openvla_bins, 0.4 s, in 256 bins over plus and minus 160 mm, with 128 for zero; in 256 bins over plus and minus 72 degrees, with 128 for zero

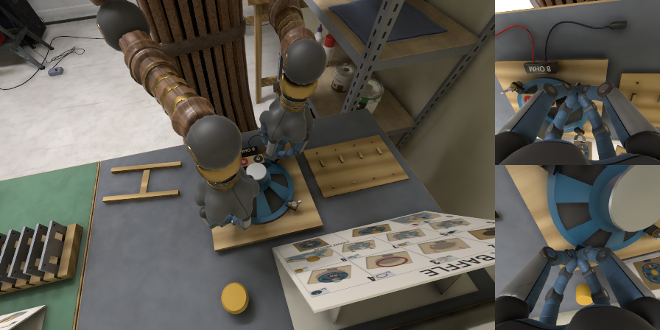R -36 126 591, 5 56 83, 64 62 -46, 3, tips 0 -13 178, 13 -1 178, 2 9 176, -10 -1 176. L 86 -37 692, -8 57 82, 57 -64 51, 3, tips 0 12 178, 13 -3 178, 0 -11 176, -10 4 176. Base. Camera 621, -4 -56 -83

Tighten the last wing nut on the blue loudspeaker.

128 128 128 131 170 190 0 128 128 128 129 131 128 131 123 125 128 128 128 128 128 128 121 171 188 0 128 128 128 128 129 129 128 128 128 129 126 128 128 128 128
